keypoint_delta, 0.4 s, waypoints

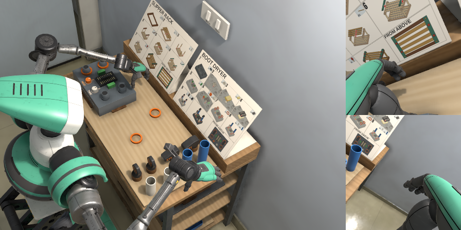R 160 1273 737, 0 100 0, 84 0 54, 96, tips 15 -12 123, 21 106 124, 4 106 125, -13 107 122, -28 104 102. L -92 1502 1434, 0 100 0, -67 0 -74, 76, tips 15 -1 124, 23 -92 125, 7 -93 125, -10 -40 66, -22 -39 59. Base. Camera 2378, 4 77 63, 100 -5 0

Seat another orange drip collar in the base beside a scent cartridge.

R500500500 L583551377479499515518500483t500500500i500500500m500500500r500500500l500500500 B500500500
